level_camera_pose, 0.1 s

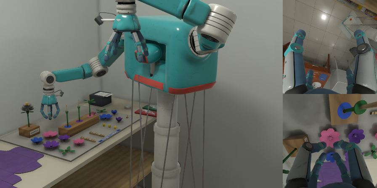R -490 660 1786, -1 100 1, 16 1 -99, 26, tips 0 -20 123, 20 0 123, 0 19 123, -20 0 123. L -44 197 1083, 0 100 0, -57 0 82, 126, tips 0 73 123, 73 0 123, 0 -73 123, -73 0 123. Base. Camera 1590, 0 29 96, 100 0 0
R377665696499600501516501401026t500500500i500500500m500500500r500500500 L489549521500600500443500582126t500500500i500500500m500500500r500500500 B500500500

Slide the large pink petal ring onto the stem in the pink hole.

R376674694499600501515501401026
